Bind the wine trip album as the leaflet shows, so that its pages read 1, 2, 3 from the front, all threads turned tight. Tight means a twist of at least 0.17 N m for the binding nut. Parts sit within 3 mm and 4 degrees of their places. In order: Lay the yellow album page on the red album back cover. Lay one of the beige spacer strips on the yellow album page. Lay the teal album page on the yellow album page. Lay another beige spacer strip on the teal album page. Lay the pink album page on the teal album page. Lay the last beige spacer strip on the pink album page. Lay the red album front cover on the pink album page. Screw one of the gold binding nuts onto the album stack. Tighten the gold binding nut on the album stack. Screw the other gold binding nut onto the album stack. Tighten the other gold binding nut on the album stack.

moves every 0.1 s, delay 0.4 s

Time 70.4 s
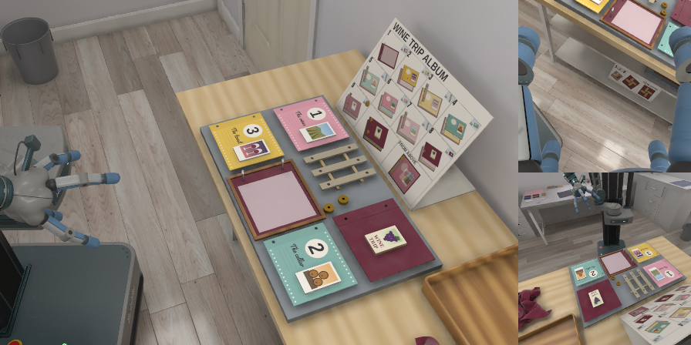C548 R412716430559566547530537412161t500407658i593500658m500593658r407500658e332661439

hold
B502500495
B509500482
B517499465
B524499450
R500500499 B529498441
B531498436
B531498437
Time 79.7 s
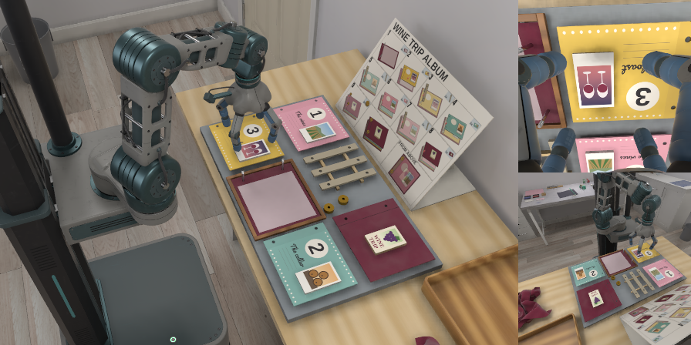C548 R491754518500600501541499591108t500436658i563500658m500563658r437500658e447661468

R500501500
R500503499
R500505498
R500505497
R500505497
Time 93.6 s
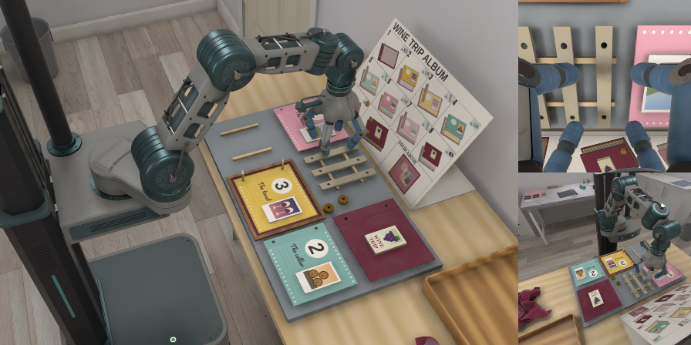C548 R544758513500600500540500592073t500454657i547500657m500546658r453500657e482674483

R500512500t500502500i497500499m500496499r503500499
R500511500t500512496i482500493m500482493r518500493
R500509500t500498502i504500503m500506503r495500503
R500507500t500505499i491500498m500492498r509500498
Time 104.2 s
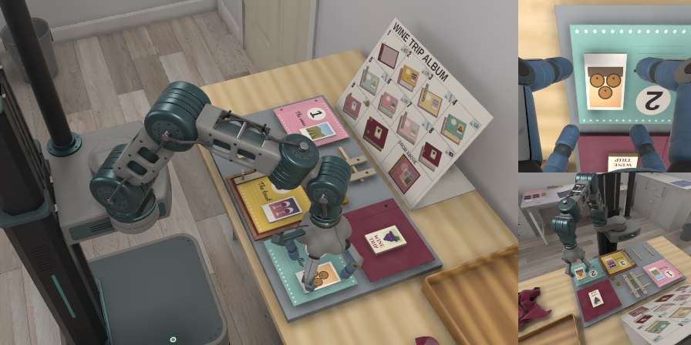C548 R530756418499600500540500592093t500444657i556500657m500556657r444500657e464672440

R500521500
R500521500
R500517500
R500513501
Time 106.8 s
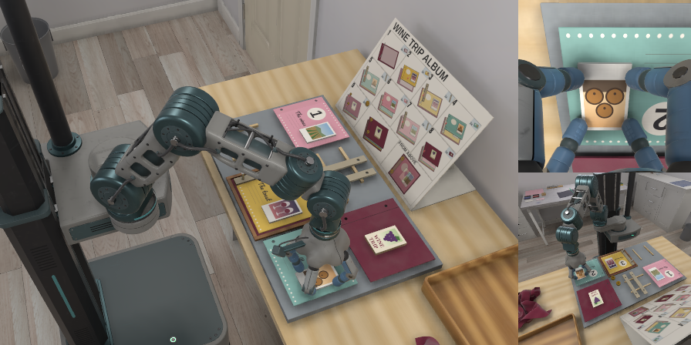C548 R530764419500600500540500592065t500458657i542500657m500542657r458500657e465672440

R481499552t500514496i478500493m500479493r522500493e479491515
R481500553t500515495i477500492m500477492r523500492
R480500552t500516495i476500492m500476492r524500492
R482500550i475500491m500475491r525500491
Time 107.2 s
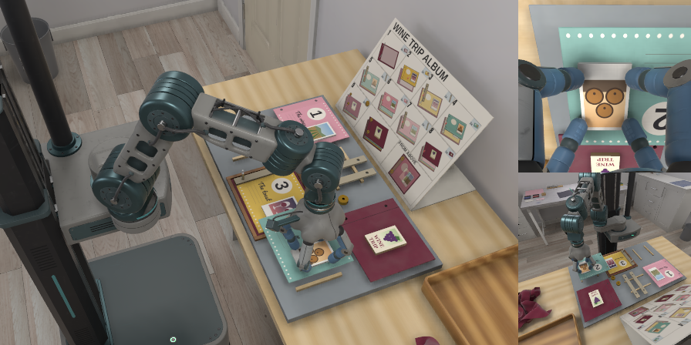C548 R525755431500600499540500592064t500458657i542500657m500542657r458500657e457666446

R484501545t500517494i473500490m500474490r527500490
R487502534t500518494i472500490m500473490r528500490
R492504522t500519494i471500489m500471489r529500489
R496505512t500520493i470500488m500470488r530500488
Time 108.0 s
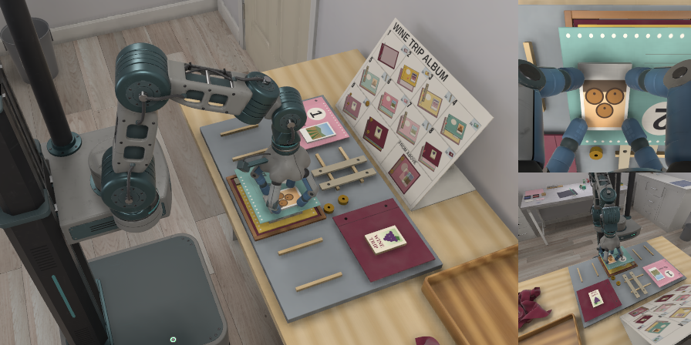C548 R512756466500600499540501592064t500459657i542500657m500542657r458500657e447662455

Rt500524491m500465484r536500484
Ri463500484m500464484r537500484
R500500500t500525490i462500483m500463483r538500483
R500502500t500526490i461500482m500461482r539500482
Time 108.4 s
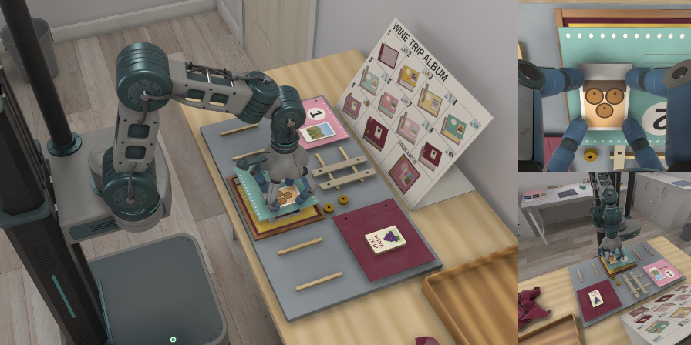C548 R512757467500600500540500592064t500459657i542500657m500541657r458500657e447662455

R500503500t500527489i460500481r540500481
R500503500i459500481m500459481r541500481
R500503500t500528489i458500480m500458480r542500480
R500503500t500529488i457500479m500457479r543500479
R500502500i456500478m500456478r544500478
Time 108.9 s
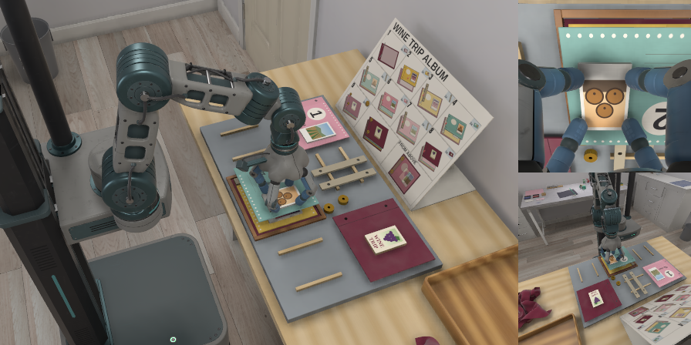C548 R511757467500600500540500592064t500459657i542500657m500541657r458500657e447662455

R500501500t500530487i455500477m500456477r545500477
hold
hold
R500505500
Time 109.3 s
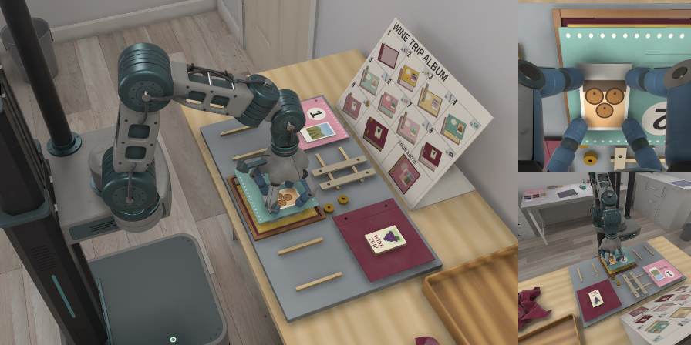C548 R512759467500600500540500592064t500459657i542500657m500541657r458500657e447662455

R500510500
R500513500
R499512500
R500510500
R500507500
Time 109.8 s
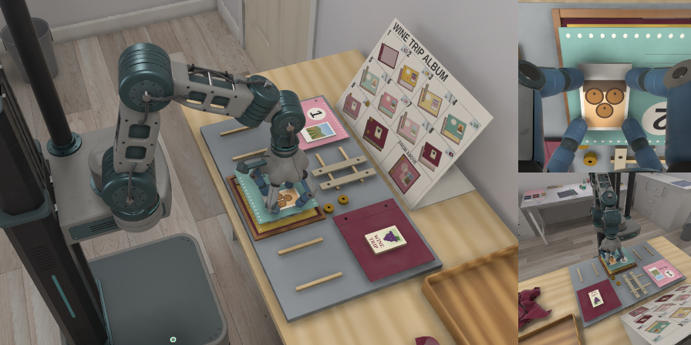C548 R512760467500600500540500592064t500459657i542500657m500541657r458500657e449663455

R500504500
hold
hold
Rt500527489i459500480m500459480r541500480
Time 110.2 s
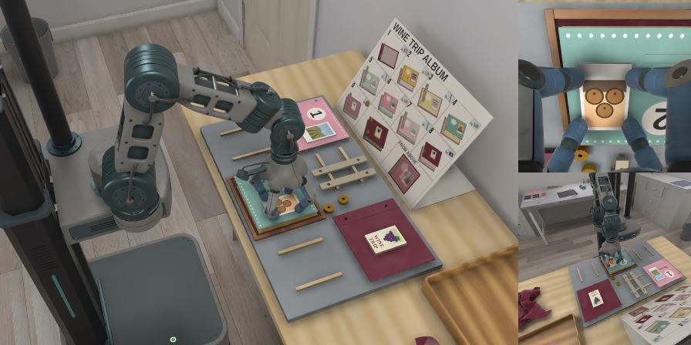C548 R512765467500600500540500592064t500459657i542500657m500541657r458500657e451663456

Rt500515495i476500491m500476491r524500491
Rt500499500i498500499m500498499r502500499
Rt500494501i506500501m500506501r494500501
Rt500492501i507500501m500508501r493500501
Rt500492501i508500501m500509501r492500501
Rt500497500m500504500r494500500
Ri501500500r498500500
Rt500501500m500499500r501500500
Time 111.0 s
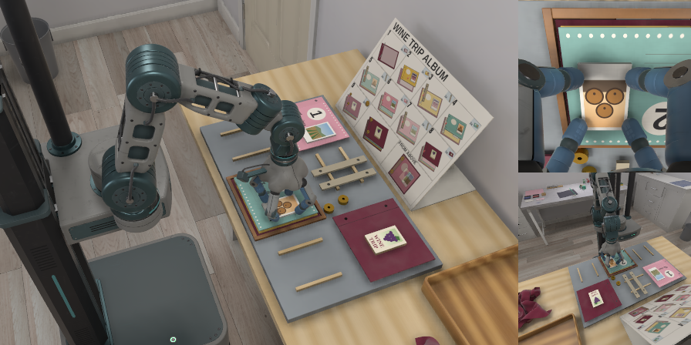C548 R511766467500600500540500592069t500456657i543500657m500543657r457500657e451663456

Rt500501500
R500497500
R500493500
R500488501
R501483501
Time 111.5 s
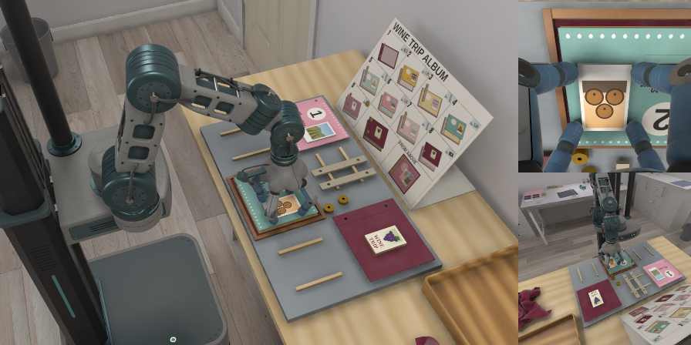C548 R511766467500600500540500592079t500451658i549500658m500549658r451500658e451663456

R502478502501500496500
R504475504502500488500
R508477508503500481500
R514482515505500476500
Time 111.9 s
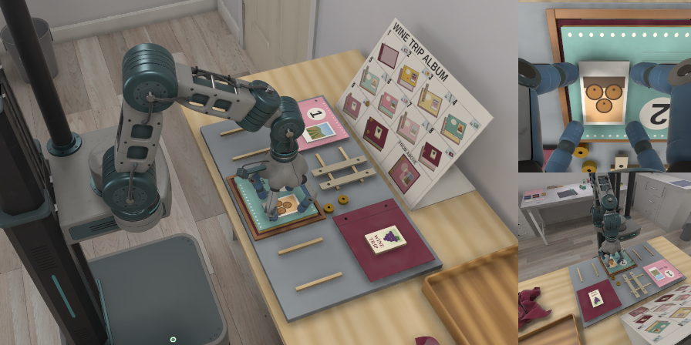C548 R511761467500600500540500592078t500452658i549500658m500548658r452500658e448662455

R520488520507500475500
R523493522508500476500
R524496522508499478500
R524497523508499481500
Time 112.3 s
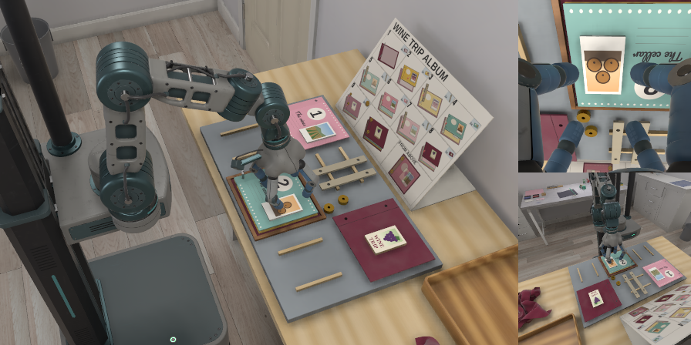C548 R516752471525597505538485591078t500452658i549500658m500548658r452500658e435660453

R524498523507499486500
R525498523505499491500
R526498523504499496500
R526498523502499501500
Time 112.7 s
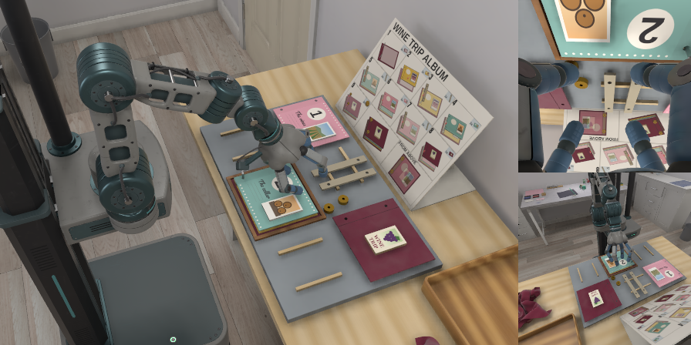C548 R527749480553583516530464588078t500452658i549500658m500548658r452500658e431660452

R527500523500500507500
R527503524497500512500
R525507522495500517500e546511521
R522511518494500520500
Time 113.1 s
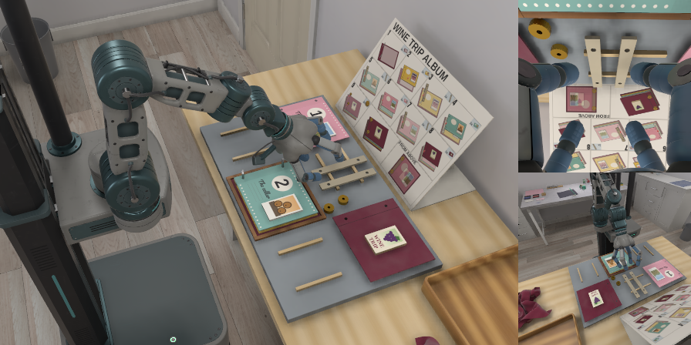C548 R537748490558578521526457587078t500452658i549500658m500548658r452500658e440660456

R517513513492500522500
R511512510491499524500
R506511506491500523500
R503511502491500521500
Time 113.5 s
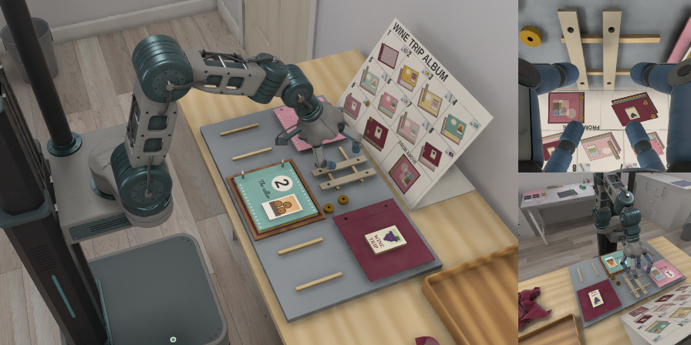C548 R547751499538591516535470589078t500452658i549500658m500548658r452500658e460665465

R501509501493500515500
R501505501497500507500
hold
hold
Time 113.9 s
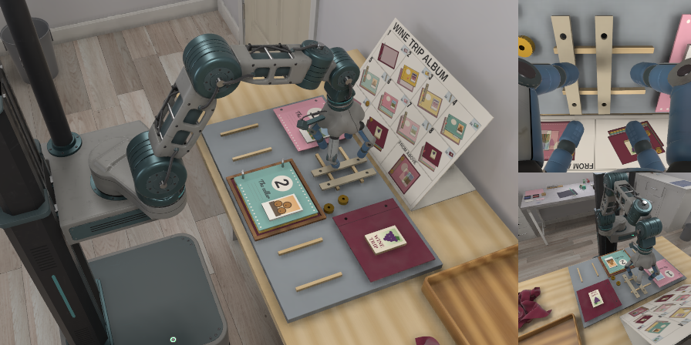C548 R549756502506600503540495591078t500452658i549500658m500548658r452500658e480672476

hold
R499502500t500512500i488500500m500488500r512500500
R500505499
R500507500t500512500i487500500m500488500r513500500
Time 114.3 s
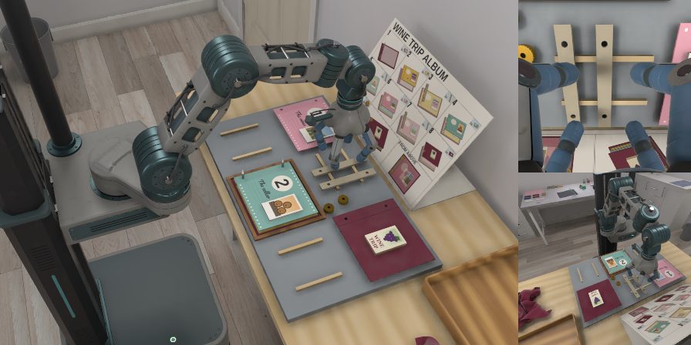C548 R550757502500600501540500592078t500452658i549500658m500548658r452500658e484674478

R500509500t500504499i494500498m500494498r507500498
R500510500t500514495i479500492m500479492r521500492
R500511500t500504499i493500498m500493498r507500498
R500511500t500512496i482500494m500482494r518500494
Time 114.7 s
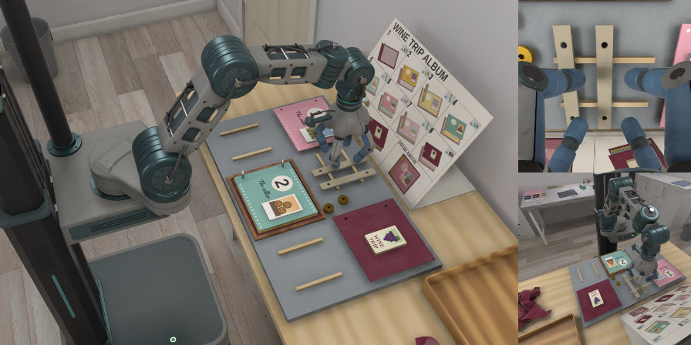C548 R549759502500600500540500592056t500463658i538500658m500538658r463500658e484674478

R500510500t500498501i502500502m500502502r499500502
R500508500t500507498i490500497m500490497r510500497
R500507500t500493504i511500505m500511505r488500505
R500506500t500494503
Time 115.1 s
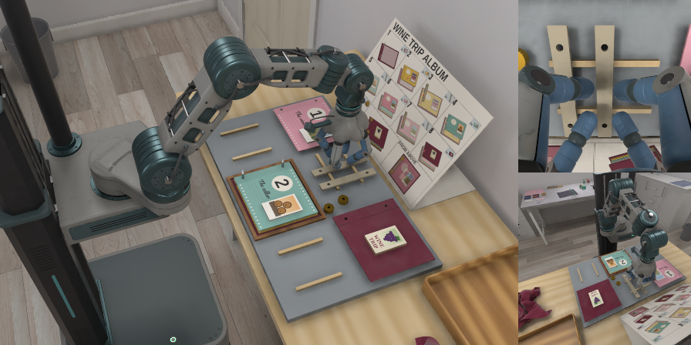C548 R549763502500600501540500592035t500472655i525500654m500525654r475500654e485675479

R500506500
R500505500
R500504500
hold
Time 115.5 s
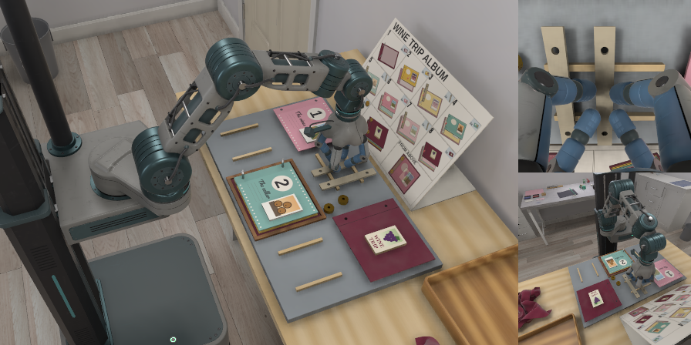C548 R549767502500600501540500592037t500471657i526500656m500526656r474500656e486676479

Ri501500500m500501500
hold
hold
Rt500512500i488500500m500488500r512500500
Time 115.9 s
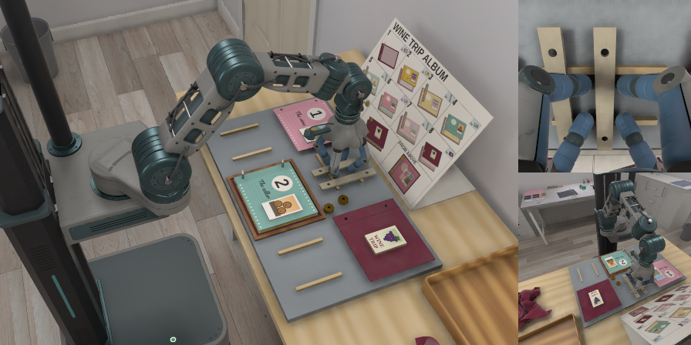C548 R549769502500600501540500592045t500468657i532500658m500532657r469500658e486677479

hold
Rt500509500i491500500m500491500r508500500
Rt500507496i487500494m500487494r513500494
Rt500518489i471500482m500472482r528500482
Rt500523485i464500476m500465476r535500476
Rt500518490i471500482m500472483r529500482
Ri471500481m500471482r530500481
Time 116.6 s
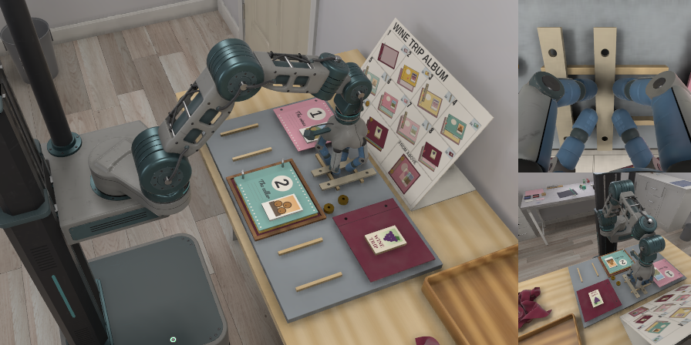C548 R549768502500600501540499592030t500476659i525500659m500525659r476500659e486676479

Rt500519489i470500480m500470481r531500480
Rt500520489i469500480m500469480r532500480
Ri468500478m500468479r533500478
Rt500521488i467500478m500467478
R500497500t500522487i466500476m500466477r534500476
R500489500i465500476r535500476
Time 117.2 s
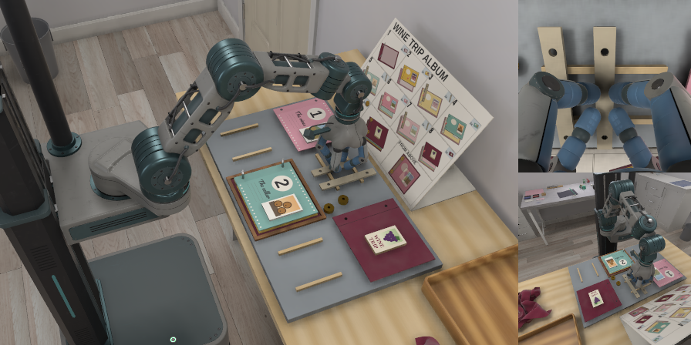C548 R549768502500600501540499592020t500481655i519500656m500519655r481500656e486676479

R496478500t500523486i464500475m500465475r536500475
R489469499t500524486i463500474m500464474r537500474
R476472497t500524485i463500473m500463473r538500473
R460485495t500525485i462500472m500462472r539500472
R449496495e460485483
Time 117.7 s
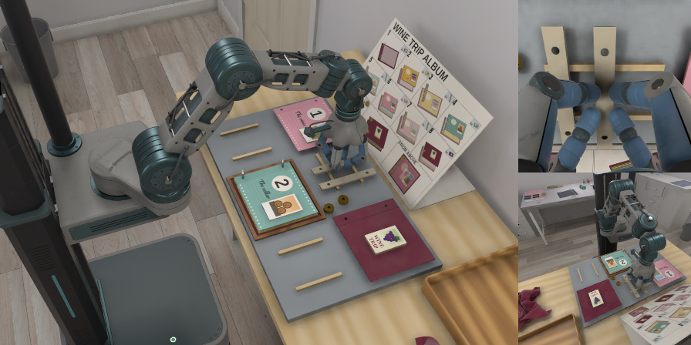C548 R549763502500600501540499592020t500481655i519500656m500519656r481500656e484675478

R446499495
R446500494
R446500494
R449500494
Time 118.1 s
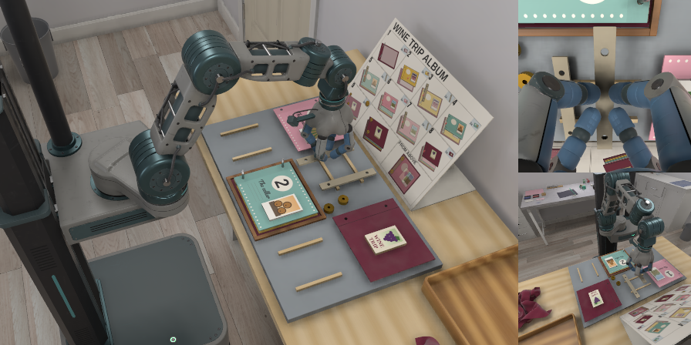C548 R534756500501600500540499592020t500481655i519500656m500519656r481500656e470667473

R455501495
R466503497
R478504498
R488504499i463500473m500463473r538500472
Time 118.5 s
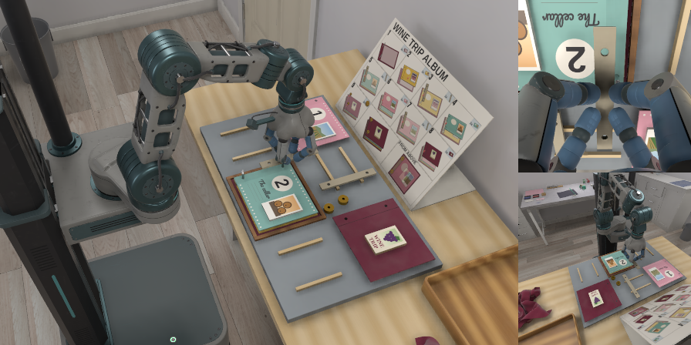C548 R511756497501600501540499592020t500481655i519500656m500519656r481500656e453662465

R495503499
hold
R500500500500500501500
hold
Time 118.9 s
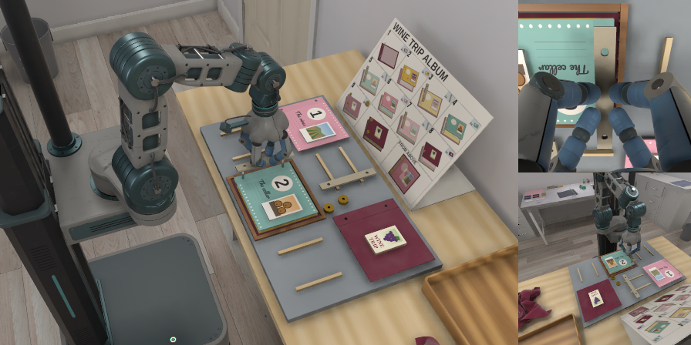C548 R501757496501600501540499592020t500481655i519500656m500519656r481500656e445661461

hold
hold
R500502500500500499500
R500504500
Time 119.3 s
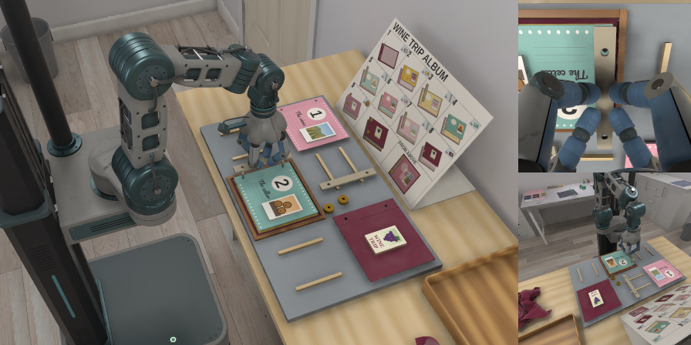C548 R500758496500600500540500591020t500481655i519500656m500519656r481500656e445661461

R500504500
R500503500
R500503500
R500503500
hold
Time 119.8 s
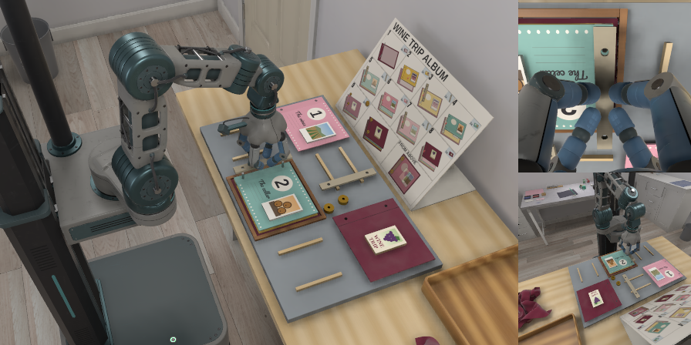C548 R500759496500600501540499591020t500481655i519500656m500519656r481500656e446661462

hold
hold
R500508500
R500515500
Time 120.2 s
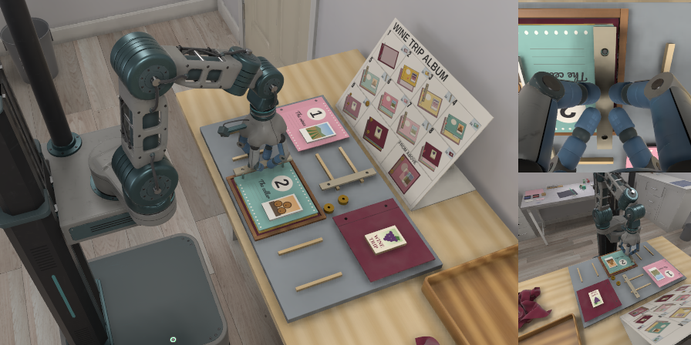C548 R500760496500600500540499591020t500481655i519500656m500519656r481500656e446661462

R500515500
R500511500
R500506500
hold
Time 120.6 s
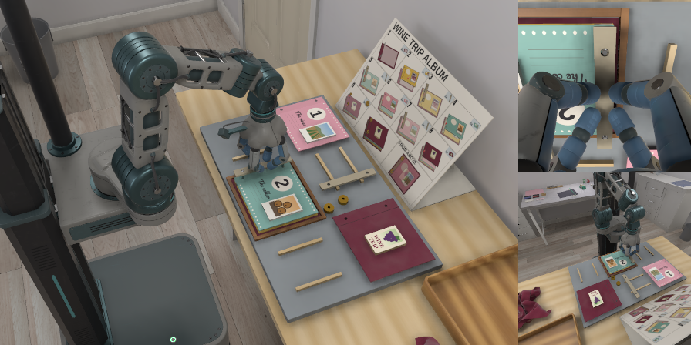C548 R500763496500600500540499591020t500481655i520500656m500519656r481500656e447661463

hold
Rt500524486m500464474r537500473
Rt500511493i478500485m500478485r523500485
Rt500485501i509500499m500509499r491500499
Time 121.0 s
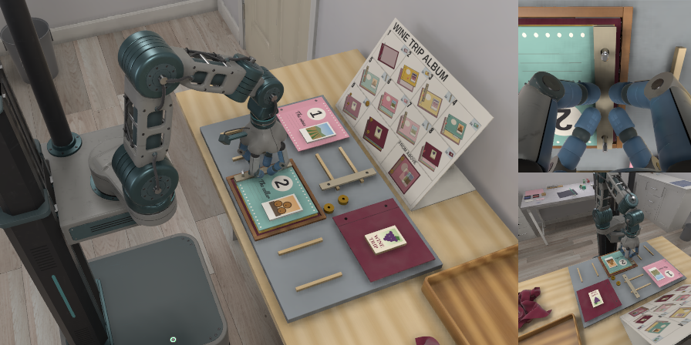C548 R500766496501600501540499591020t500481655i520500656m500519656r481500656e449661464

Rt500472503i533500502m500533502r467500502
Rt500463503i539500502m500539502r461500502
Rt500475501i531500502m500531502r469500502
Ri513500500m500514500r486500500
Rm500503500r497500500
hold
